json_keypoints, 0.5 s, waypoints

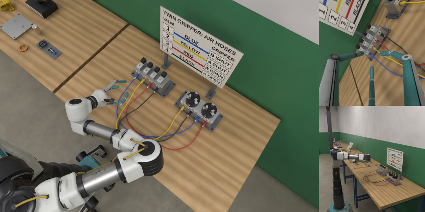R 560 0 1059, 82 5 -57, -57 -4 -82, 59, tips 0 -36 200, 31 18 199, -31 18 200. Camera 319 -464 1998, 29 25 -92, 67 -74 1
{"arm": {"points": [462.3, -6.3, 1127.3, 583.1, 1.7, 1091.0, 537.8, -1.8, 1026.1], "thumb": [0.0, -36.1, 199.5], "index": [31.2, 18.3, 199.4], "middle": [-31.1, 17.8, 199.5]}}

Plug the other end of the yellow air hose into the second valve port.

{"arm": {"points": [460.9, -6.1, 1128.8, 581.7, 1.6, 1092.5, 536.3, -1.8, 1027.5], "thumb": [0.0, -35.9, 199.5], "index": [31.2, 18.4, 199.3], "middle": [-31.2, 17.6, 199.5]}}
